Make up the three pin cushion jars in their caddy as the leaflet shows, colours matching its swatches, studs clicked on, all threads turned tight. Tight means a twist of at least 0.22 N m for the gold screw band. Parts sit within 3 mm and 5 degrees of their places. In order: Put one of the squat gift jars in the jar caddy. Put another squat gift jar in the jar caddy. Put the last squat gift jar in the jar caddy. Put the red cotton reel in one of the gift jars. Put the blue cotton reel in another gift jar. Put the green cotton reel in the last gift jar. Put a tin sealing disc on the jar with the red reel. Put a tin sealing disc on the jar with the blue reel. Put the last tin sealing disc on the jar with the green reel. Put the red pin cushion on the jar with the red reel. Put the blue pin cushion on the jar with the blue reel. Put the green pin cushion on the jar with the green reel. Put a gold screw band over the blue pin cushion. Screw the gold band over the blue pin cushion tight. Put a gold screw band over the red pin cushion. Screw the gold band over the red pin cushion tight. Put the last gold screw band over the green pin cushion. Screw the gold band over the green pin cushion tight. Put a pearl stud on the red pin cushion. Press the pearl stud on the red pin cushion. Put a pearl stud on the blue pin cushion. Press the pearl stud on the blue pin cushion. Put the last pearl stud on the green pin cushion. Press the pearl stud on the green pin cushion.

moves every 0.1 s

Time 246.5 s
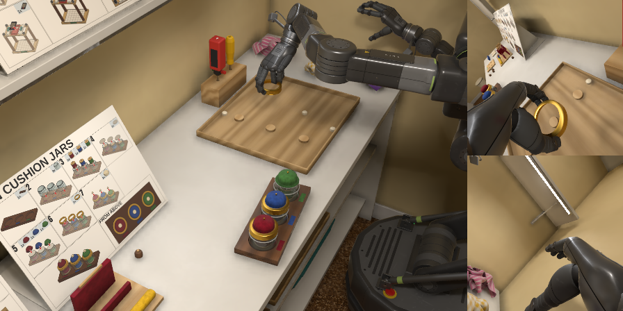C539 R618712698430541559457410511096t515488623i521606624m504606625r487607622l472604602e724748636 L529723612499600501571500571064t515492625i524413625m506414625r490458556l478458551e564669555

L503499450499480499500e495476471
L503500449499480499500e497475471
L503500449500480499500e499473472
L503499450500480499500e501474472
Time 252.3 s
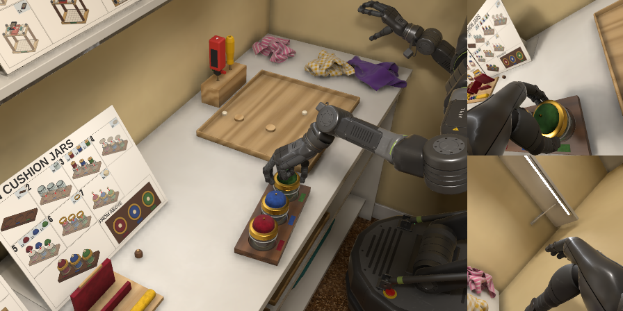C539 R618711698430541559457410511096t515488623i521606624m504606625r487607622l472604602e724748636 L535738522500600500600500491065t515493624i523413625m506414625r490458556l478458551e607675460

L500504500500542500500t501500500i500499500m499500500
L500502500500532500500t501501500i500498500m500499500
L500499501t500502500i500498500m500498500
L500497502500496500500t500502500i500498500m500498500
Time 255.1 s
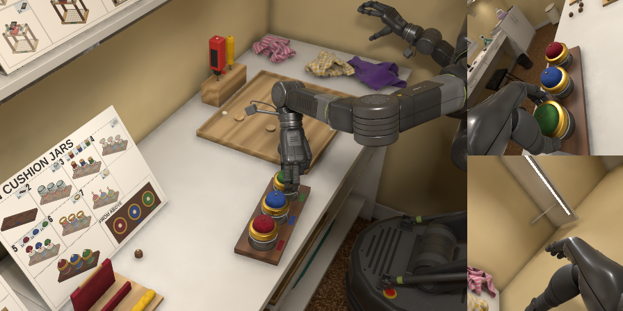C539 R618712698430541559457410511096t515488623i521606624m504606625r487607622l472604602e724748636 L535738522500600500495500600064t515493624i523414625m506414625r490460559l479460554e576667488

L500503500500549500500t501478498m500510499r500499497l500499498
L500502500500549500500e522499472
L500502500500549500500
L500503501500549500500r499499499l500499499
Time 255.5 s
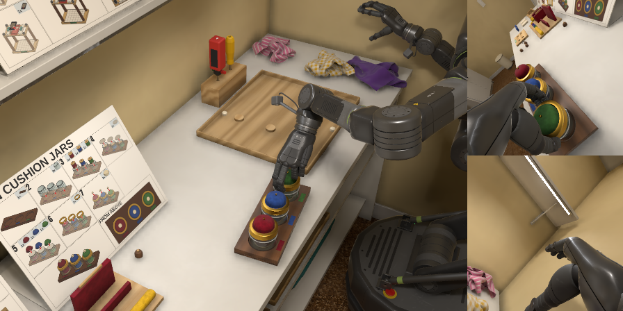C539 R618712698430541559457410511096t515488623i521606624m504606625r487607622l472604602e724748636 L536738522500600500560500580064t515493624i524414626m506414625r490459557l479460552e585667477

L500503501500549500500
L500502500500549500500
L500502500500550500500r500498499l500499499
L500503501500549500500
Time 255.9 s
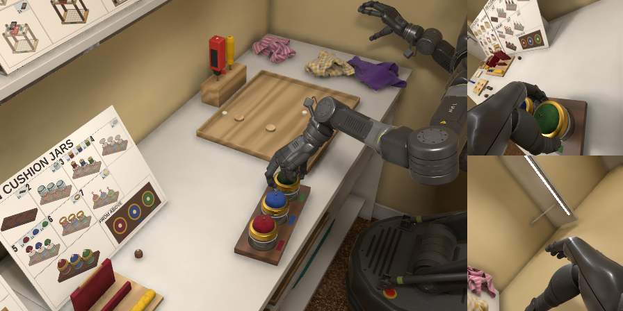C539 R618711698430541559457410511096t515488623i521606624m504606625r487607622l472604602e724748636 L536738522500600500595499531064t515493624i524414626m506414625r490458556l478458551e600672464

L500503501500548500500t500484499i500507500m500507499r500499500
L500503501500545500500t500496500i500502500m500502500r500501500l500501500
L500503501500542500500t500501500i500499500m500499500l500501501
L500502500501530501500t500501500i500499500m500499500r500501500
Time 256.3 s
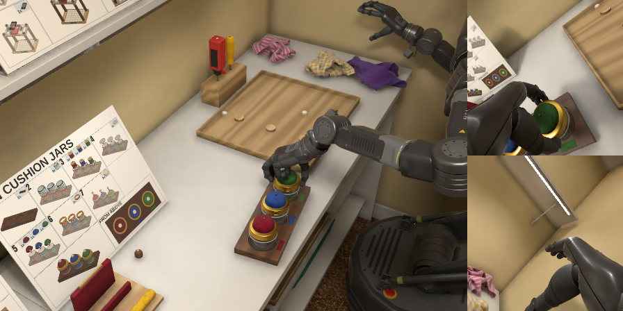C539 R618711698430541559457410511096t515488623i521606624m504606625r487607622l472604602e724748636 L536739522501600500593499462068t515495624i524412625m506412625r490458556l478459551e611675458

L500499500t500502500i500498500m500499500
L500497501500492500500t500502500i500498500m500498500
L500497502500474499500t500505500i500495500m500495500r500501502l501500501
L499497502500462500500t500504500i500496500r500501504l500500503
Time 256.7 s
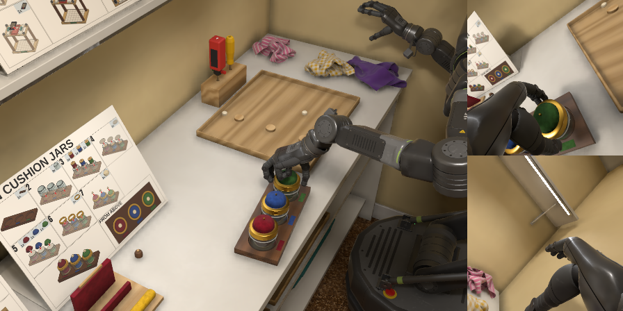C539 R618711698430541559457410511096t515488623i521606624m504606625r487607622l472604602e724748636 L536739522501600501598499479075t515498624i524408626m506409625r490459558l478459552e611675458

L499497502499455501500t500502500i500498500l501502505
L499498502499452501500r500500506l500501503
L499499502500452500500e460490524
L499499501500451499500r500500504l500500502
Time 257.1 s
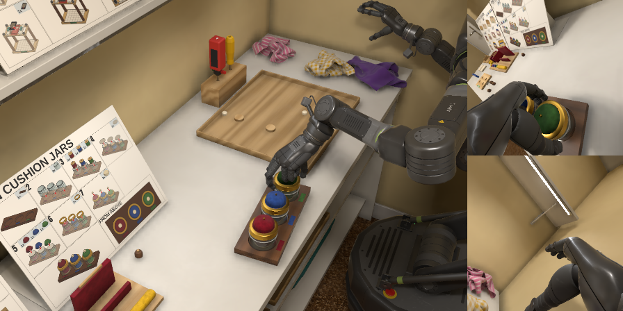C539 R618711698430541559457410511096t515488623i521606624m504606625r487607622l472604602e724747636 L536738522500600501590500544077t515499624i524407625m506407625r490460564l478460556e599672465

L499499501499452499500e458487532
L500500501499451499500
L499499501499451500500r500500501l501500501
L500500501499451499500l501500501
